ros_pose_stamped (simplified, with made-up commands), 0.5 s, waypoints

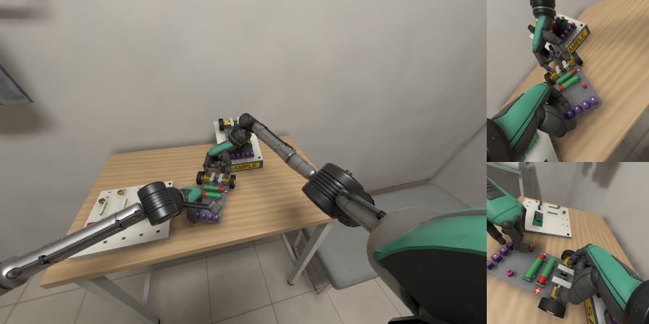R 582 -151 901, -29 18 -94, 52 86 0, 36, tips 16 12 124, 15 82 125, 6 43 75, -10 40 66, -21 39 59. L 452 -47 886, 2 -1 -100, -88 48 -2, 13, tips 15 -28 124, 15 -67 125, 7 -44 65, -10 -41 59, -22 -40 53. Base. Head -24 34. Camera 117 -36 1346, 70 -34 -63, -41 -91 4
right_pose: {position: {x: 0.5823, y: -0.1514, z: 0.9014}, orientation: {x: -0.263, y: -0.949, z: -0.047, w: 0.164}}
right_gripper: {position: 0.0362}
right_thumb: {thumb_x: 0.0163, thumb_y: 0.0116, thumb_z: 0.1244}
right_index: {index_x: 0.0151, index_y: 0.0822, index_z: 0.1255}
right_middle: {middle_x: 0.0063, middle_y: 0.0433, middle_z: 0.0747}
right_ring: {ring_x: -0.0099, ring_y: 0.0400, ring_z: 0.0664}
right_little: {little_x: -0.0209, little_y: 0.0393, little_z: 0.0592}
left_pose: {position: {x: 0.4517, y: -0.0468, z: 0.8858}, orientation: {x: -0.509, y: 0.861, z: -0.011, w: 0.005}}
left_gripper: {position: 0.0126}
left_thumb: {thumb_x: 0.0148, thumb_y: -0.0280, thumb_z: 0.1243}
left_index: {index_x: 0.0149, index_y: -0.0667, index_z: 0.1255}
left_middle: {middle_x: 0.0068, middle_y: -0.0444, middle_z: 0.0654}
left_ring: {ring_x: -0.0097, ring_y: -0.0408, ring_z: 0.0592}
left_little: {little_x: -0.0219, little_y: -0.0402, little_z: 0.0532}
base: {forward: 0.0000, left: 0.0000, turn_left: 0.000}
head: {pan: -0.419, tilt: 0.602}

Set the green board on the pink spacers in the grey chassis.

right_pose: {position: {x: 0.5814, y: -0.1514, z: 0.8909}, orientation: {x: -0.262, y: -0.949, z: -0.050, w: 0.166}}
right_gripper: {position: 0.0368}
right_thumb: {thumb_x: 0.0103, thumb_y: 0.0116, thumb_z: 0.1244}
right_index: {index_x: 0.0150, index_y: 0.0835, index_z: 0.1255}
right_middle: {middle_x: 0.0063, middle_y: 0.0433, middle_z: 0.0748}
right_ring: {ring_x: -0.0101, ring_y: 0.0410, ring_z: 0.0660}
right_little: {little_x: -0.0206, little_y: 0.0393, little_z: 0.0590}
left_pose: {position: {x: 0.4532, y: -0.0477, z: 0.9264}, orientation: {x: -0.509, y: 0.861, z: -0.011, w: 0.004}}
left_gripper: {position: 0.0127}
left_thumb: {thumb_x: 0.0150, thumb_y: -0.0271, thumb_z: 0.1243}
left_index: {index_x: 0.0145, index_y: -0.0667, index_z: 0.1255}
left_middle: {middle_x: 0.0061, middle_y: -0.0435, middle_z: 0.0737}
left_ring: {ring_x: -0.0097, ring_y: -0.0403, ring_z: 0.0660}
left_little: {little_x: -0.0214, little_y: -0.0388, little_z: 0.0581}
base: {forward: -0.0001, left: 0.0002, turn_left: 0.000}
head: {pan: -0.417, tilt: 0.601}
